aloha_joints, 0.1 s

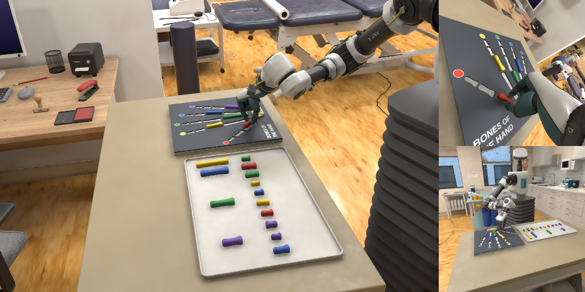R joints -11 48 119 8 -100 84, 338 -487 840, -8 -4 -100, 33 -94 1, 1, tips 15 35 124, 16 57 125, 7 45 63, -10 43 56, -22 42 51. Torso joints 320. Base. Camera 957 502 1458, -39 -76 -52, -87 48 -6
[-0.188, 0.831, 2.082, 0.140, -1.749, 1.473, 0.01, 0.015, 0.035, 0.124, 0.016, 0.057, 0.125, 0.007, 0.045, 0.063, -0.010, 0.043, 0.056, -0.022, 0.042, 0.051, 0.320, 0.000, 0.000, 0.000]

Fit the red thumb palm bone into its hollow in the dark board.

[-0.189, 0.823, 2.077, 0.132, -1.744, 1.469, 0.00, 0.017, 0.046, 0.121, 0.018, 0.047, 0.122, 0.007, 0.045, 0.063, -0.010, 0.043, 0.056, -0.022, 0.042, 0.050, 0.320, 0.000, 0.000, 0.000]
